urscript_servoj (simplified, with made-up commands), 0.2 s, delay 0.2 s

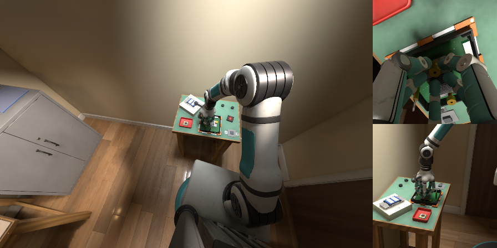R joints -26 39 107 0 34 97, 525 228 59, 1 0 -100, 34 -94 0, 26, tips 0 -22 147, 20 -6 146, 12 17 147, -12 17 147, -20 -7 147. Torso joints 704. Camera 7 210 834, 48 16 -86, 31 -95 0
servoj([-0.4557, 0.6739, 1.8631, -0.0061, 0.5937, 1.6854])
rq_move(212)
set_thumb([0.000, -0.022, 0.147])
set_index([0.020, -0.006, 0.146])
set_middle([0.012, 0.017, 0.147])
set_ring([-0.012, 0.017, 0.147])
set_little([-0.020, -0.007, 0.147])
set_torso([0.704])

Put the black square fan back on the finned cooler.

servoj([-0.4557, 0.6045, 1.8715, -0.0052, 0.6557, 1.6825])
rq_move(215)
set_thumb([0.000, -0.020, 0.146])
set_index([0.019, -0.006, 0.147])
set_middle([0.012, 0.016, 0.147])
set_ring([-0.013, 0.017, 0.146])
set_little([-0.019, -0.006, 0.147])
